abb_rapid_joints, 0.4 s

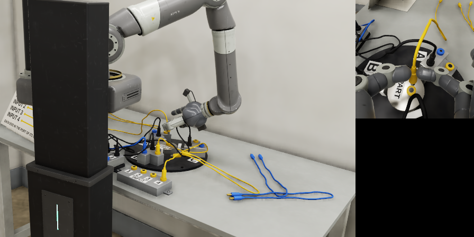R joints 43 59 1 110 22 80 -103, 410 -75 119, 2 87 -49, 100 -3 0, 6, tips 0 -17 157, 30 98 176, 0 12 160, -30 108 171. Torso joints 881. Base. Camera -1023 -729 636, 88 38 -30, 41 -91 6
MoveAbsJ [43.2,58.6,0.8,110.3,21.8,79.8,-103.0], vmax, fine, tool0;
g_MoveTo 6.4;
Set_thumb [0.0,-17.5,157.3];
Set_index [30.3,97.9,175.7];
Set_middle [0.0,12.3,159.9];
Set_ring [-30.3,107.6,170.6];
Set_torso [880.6];
Set_base [0.0,0.0,0.0];

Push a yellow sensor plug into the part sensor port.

MoveAbsJ [44.5,62.5,1.2,107.8,21.2,80.3,-104.3], vmax, fine, tool0;
g_MoveTo 0.0;
Set_thumb [0.0,-1.4,147.3];
Set_index [30.3,97.8,175.7];
Set_middle [0.0,-13.7,141.9];
Set_ring [-30.3,107.1,170.3];
